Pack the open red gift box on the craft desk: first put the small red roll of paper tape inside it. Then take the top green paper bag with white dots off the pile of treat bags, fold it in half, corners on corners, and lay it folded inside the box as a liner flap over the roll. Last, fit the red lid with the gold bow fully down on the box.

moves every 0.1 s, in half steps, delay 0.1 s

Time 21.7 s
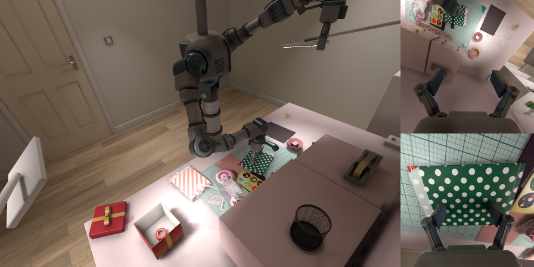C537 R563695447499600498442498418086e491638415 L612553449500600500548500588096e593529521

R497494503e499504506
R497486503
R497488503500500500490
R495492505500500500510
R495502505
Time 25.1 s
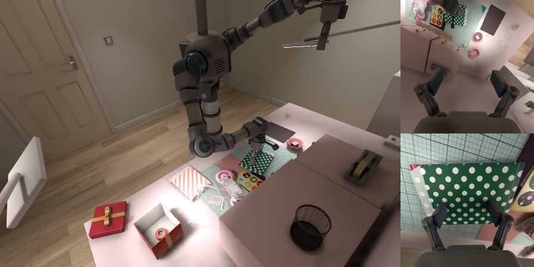C537 R563695448499600498442497418085e491638415 L612553449500600500548500588096e593529521

hold
R498498501500500500493
hold
R498500501
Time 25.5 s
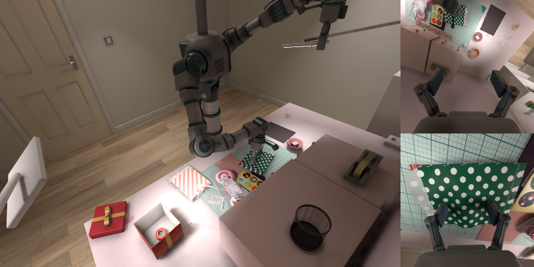C537 R563695448499600498442498418079e491638415 L612553449500600500548500588096e593529521

hold
R500500502
hold
R498500501
R498500501500500500493
R498498501
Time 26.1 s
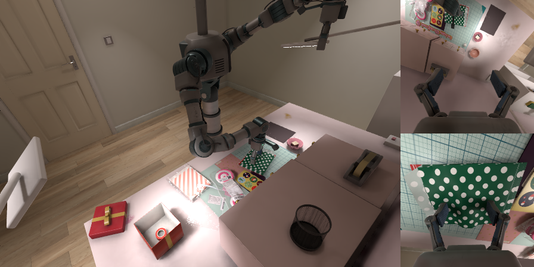C537 R563695448499600498442498418079e491638415 L612553449500600500548500588096e593529521

R498498501500500500490
R498500500
R498500500
hold
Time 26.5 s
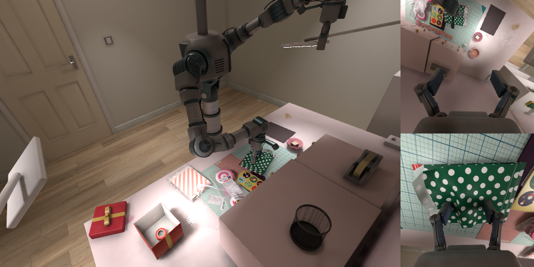C537 R563694448499600499442498418068e491638415 L612553449500600500548500588096e593529521

hold
hold
R498502501500500500506
R498504501500500500514
R498506501
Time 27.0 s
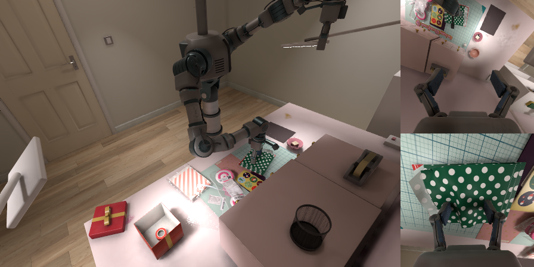C537 R563694448499600499442499418074e491638415 L612553449500600500548500588096e593529521

R500506502498500500510
R500504502
R500502502
R498498501
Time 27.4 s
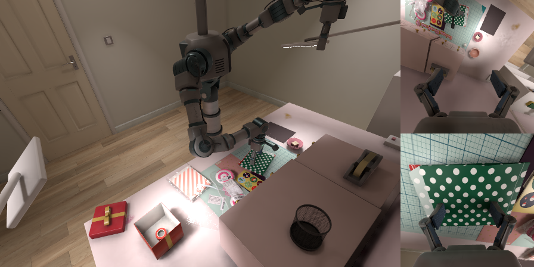C537 R563696448499600498442498418090e491638415 L612553449500600500548500588096e593529521

R498492501500500500496
R500486500
R504480499
R505484497
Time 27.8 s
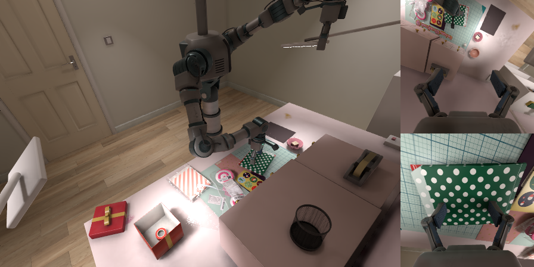C537 R563694448499600498442498418086e491638415 L612553449500600500548500588096e593529521

R507492498
hold
hold
hold
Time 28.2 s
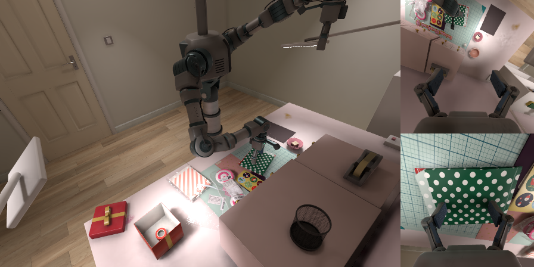C537 R564693447499600498442498418086e492637414 L612553449500600500548500588096e593529521

R500504502
R500512500
R500512500
R500506502500500500496e500506508
hold
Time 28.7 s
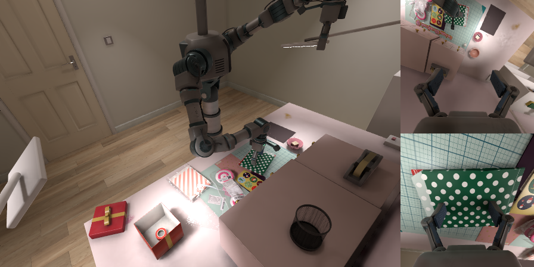C537 R564695447499600498442498418086e492637415 L612553449500600500548500588096e593529521

R499498504500500500493
hold
R498500501500500502491
R498498501
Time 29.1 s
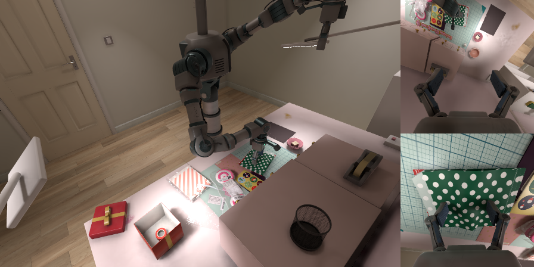C537 R565695447499600498442498418079e492638415 L612553449500600500548500588096e593529521

hold
R496500501
hold
hold
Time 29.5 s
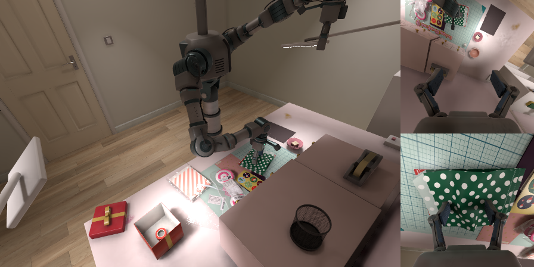C537 R565694447499600499443498418072e492638415 L612553449500600500548500588096e593529521

hold
R498500501500500500490
R498498501500500500490
R498496501498500500490
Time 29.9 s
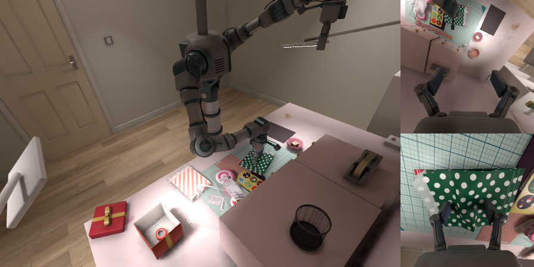C537 R565694447499600499443499418065e492638415 L612553449500600500548500588096e593529521

R498498501498500500490
R498498501500500502490
R496498501500502502490
R498498501
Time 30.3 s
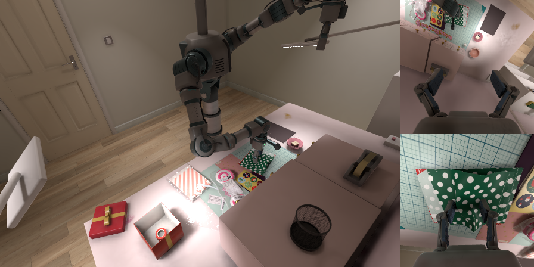C537 R565693447499600499443498418049e492638415 L612553449500600500548500588096e593529521

R498500501500500500497
hold
hold
hold
R498502501498500500509
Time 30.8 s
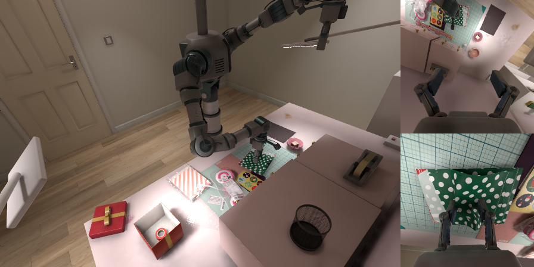C537 R565693447499600499442498418044e492638415 L612553449500600500548500588096e593529521

R498504501498500500520
R498506501
R498504501500500502514
R498504501
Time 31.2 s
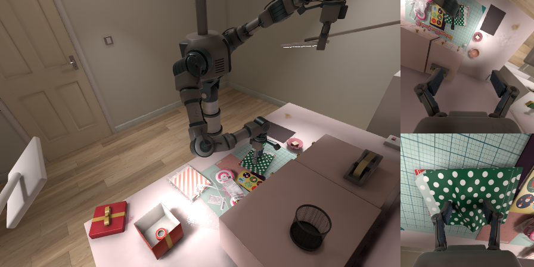C537 R565694447499600498442498418065e492638415 L612553449500600500548500588096e593529521

R498504501500500500511
R498504501
R500506502500500500509
R500504502
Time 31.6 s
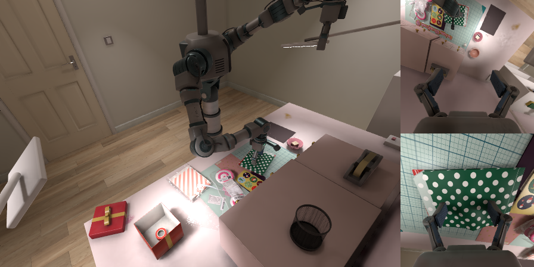C537 R564695447499600498442498418083e492638415 L612553449500600500548500588096e593529521

R500502502
R498498501
R498494501500500500496
R500486502
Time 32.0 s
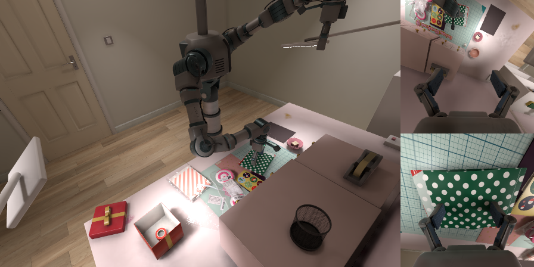C537 R564696447499600498442498418090e492638415 L612553449500600500548500588096e593529521

R500476502500500500490
R497470497498500500490
R493470494498500500463
R492476492500500500500
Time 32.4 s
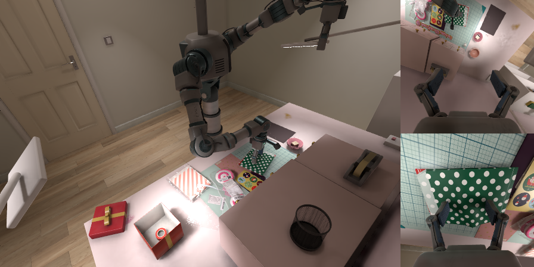C537 R564691446499600498442498418074e492637414 L612553449500600500548500588096e593529521

R492484492
hold
hold
hold
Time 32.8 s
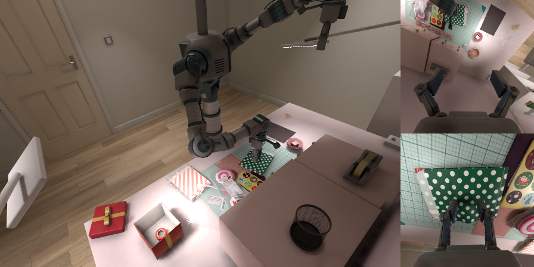C537 R563689445499600498442498418043e491635412 L612553449500600500548500588096e593529521

R500506500
R501514496
R500516498
R500514500e498508508
